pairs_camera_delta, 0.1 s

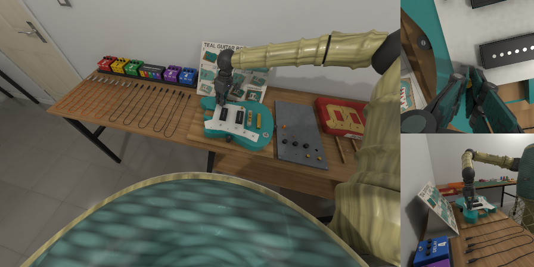R 115 -179 799, 0 57 82, -70 59 -41, 8. Base. Head 7 55. Camera 636, 0 -57 -82

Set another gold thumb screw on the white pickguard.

position x=+0 y=+0 z=+0 rotation rx=+0.0 ry=+0.8 rz=+1.2 grip=-8 | base forward=+0 left=+0 turn_left=+0.0 | head pan=+0.0 tilt=-0.1
